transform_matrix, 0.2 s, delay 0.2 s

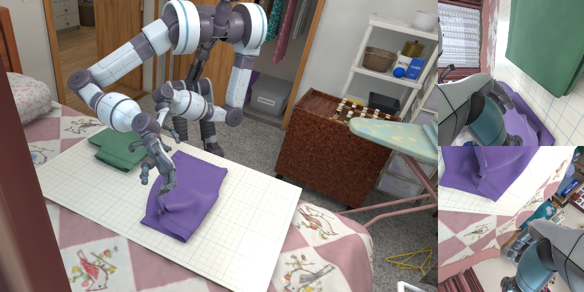R 713 -540 250, 81 -59 -2, 51 72 -46, 38, tips 21 29 153, 30 87 154, 6 87 154. L 307 -297 86, 63 41 -67, -49 87 7, 56, tips 21 -20 153, 30 -96 155, 6 -96 154. Base. Camera 1452 -826 978, -67 47 -57, 48 86 14
right matrix: -0.285 0.514 0.809 0.713 -0.366 0.722 -0.587 -0.540 -0.886 -0.463 -0.018 0.250; gripper: 0.038; thumb: 0.021 0.029 0.153; index: 0.030 0.087 0.154; middle: 0.006 0.087 0.154
left matrix: -0.610 -0.485 0.626 0.307 -0.276 0.871 0.406 -0.297 -0.743 0.075 -0.666 0.086; gripper: 0.056; thumb: 0.021 -0.020 0.153; index: 0.030 -0.096 0.155; middle: 0.006 -0.096 0.154
base: 0.000 0.000 0.000

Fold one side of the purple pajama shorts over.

right matrix: -0.506 0.550 0.665 0.703 0.057 0.791 -0.610 -0.557 -0.861 -0.270 -0.431 0.192; thumb: 0.022 0.029 0.153
left matrix: -0.610 -0.485 0.627 0.308 -0.277 0.871 0.406 -0.298 -0.743 0.074 -0.665 0.087; index: 0.030 -0.096 0.154
